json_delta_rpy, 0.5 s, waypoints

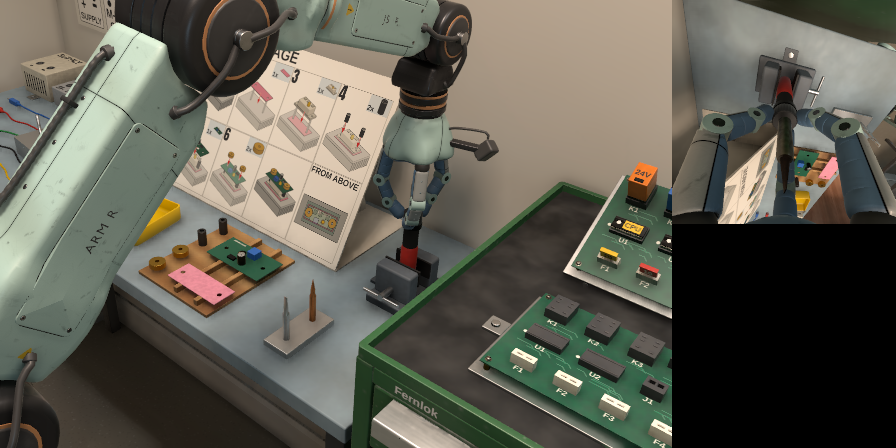R 548 116 143, 0 1 -100, -100 4 0, 20, tips 0 -20 147, 14 14 148, -11 10 145. Base. Camera -32 -481 641, 51 67 -54, 81 -59 3

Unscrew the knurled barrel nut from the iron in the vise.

{"arm": {"position": {"x": 1.6, "y": -3.2, "z": -1.0}, "rotation": {"roll": -0.5, "pitch": 0.1, "yaw": -19.8}, "grip": 0.28, "thumb": {"thumb_x": 0.0, "thumb_y": -6.9, "thumb_z": -0.4}, "index": {"index_x": 9.7, "index_y": -0.3, "index_z": -0.9}, "middle": {"middle_x": -13.6, "middle_y": 4.3, "middle_z": 0.6}}, "base": {"forward": 0.0, "left": -0.1, "turn_left": 0.0}}
